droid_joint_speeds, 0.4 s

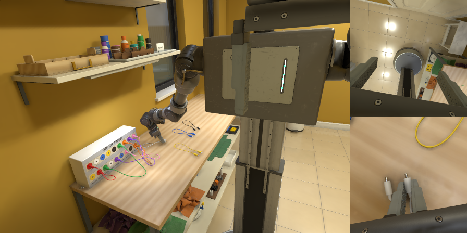R joints -27 26 101 45 -27 -90 151, -208 -662 26, -30 32 -90, 73 68 0, 11. L joints 138 -1 -133 65 -78 61 143, 574 127 642, 0 0 -100, 0 -100 0, 110. Torso joints 931. Base. Camera 792 119 717, -77 -51 -38, -52 85 -8

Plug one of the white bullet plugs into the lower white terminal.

[0.38, -0.53, -0.01, 1.44, -0.57, -0.63, -0.31, 1.00, 0.00, -0.01, -0.01, -0.01, 0.00, 0.01, 0.00, 0.00, 0.000, 0.000, 0.000, 0.000]
